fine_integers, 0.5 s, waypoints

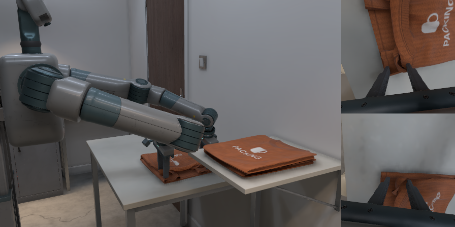R 549 38 840, 10 28 -96, -2 96 28, 50. L 772 41 840, 11 27 -96, -3 96 27, 50. Base. Camera 57 -1153 1411, 40 89 -23, 91 -41 -1
54894,3821,84036,-122,30067,4256,4963,77169,4091,84024,-253,30036,4194,4987,0,0,0

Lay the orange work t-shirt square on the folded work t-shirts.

54915,3401,85445,-109,30289,3549,4964,77220,3719,85475,-184,30257,3579,4988,-1,75,4
